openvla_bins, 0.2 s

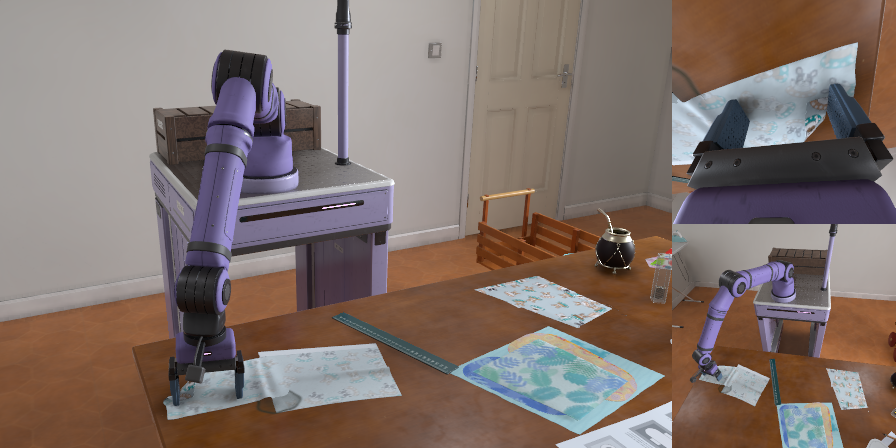R -220 285 1065, -2 95 32, -97 5 -22, 94. Camera 1397, 0 -95 -32

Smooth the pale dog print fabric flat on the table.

127 122 126 128 130 128 244
